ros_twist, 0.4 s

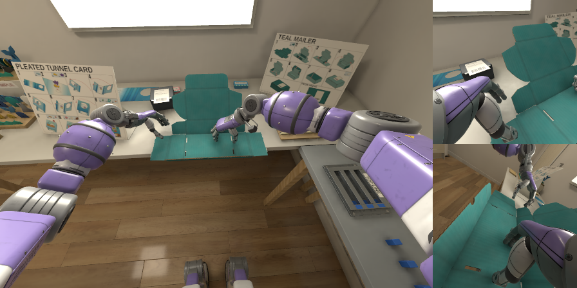R 546 -71 819, -1 -5 -100, 27 96 -5, 66, tips 15 6 124, 21 86 126, 3 89 125, -12 87 122. L 607 205 842, -7 -46 -89, -99 15 0, 65, tips 15 -7 124, 21 -87 125, 4 -87 125, -12 -88 122. Base. Camera 149 -4 1329, 59 -4 -80, -7 -100 0

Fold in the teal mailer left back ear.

right_twist: {linear: {x: 0.000, y: 0.000, z: 0.000}, angular: {x: 0.00, y: 0.00, z: 0.00}}
right_gripper: {position: 0.068}
right_thumb: {thumb_x: 0.000, thumb_y: 0.000, thumb_z: 0.000}
right_index: {index_x: 0.000, index_y: 0.003, index_z: 0.000}
right_middle: {middle_x: 0.000, middle_y: 0.000, middle_z: 0.000}
right_ring: {ring_x: 0.000, ring_y: 0.000, ring_z: 0.000}
left_twist: {linear: {x: -0.085, y: -0.086, z: 0.012}, angular: {x: -0.03, y: 0.01, z: -0.01}}
left_gripper: {position: 0.065}
left_thumb: {thumb_x: 0.000, thumb_y: 0.000, thumb_z: 0.000}
left_index: {index_x: 0.000, index_y: 0.000, index_z: 0.000}
left_middle: {middle_x: 0.000, middle_y: 0.000, middle_z: 0.000}
left_ring: {ring_x: 0.000, ring_y: 0.000, ring_z: 0.000}
cmd_vel: {linear: {x: 0.000, y: 0.000}, angular: {z: 0.000}}
